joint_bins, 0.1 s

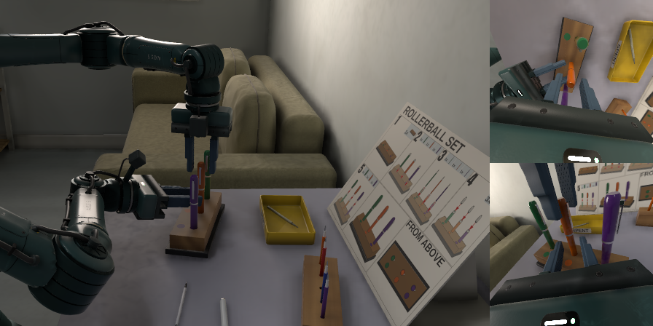R joints 53 6 -94 94 -27 -79 -88, 509 94 83, 96 18 -19, 19 -98 2, 32. L joints 88 23 -85 79 -93 93 -56, 528 97 149, 0 0 -100, 93 -37 0, 34. Torso joints 326. Base. Camera 353 -808 548, 26 88 -39, 96 -26 5

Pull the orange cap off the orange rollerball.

129 127 129 124 129 131 129 73 126 128 127 128 127 126 128 78 128 128 128 128
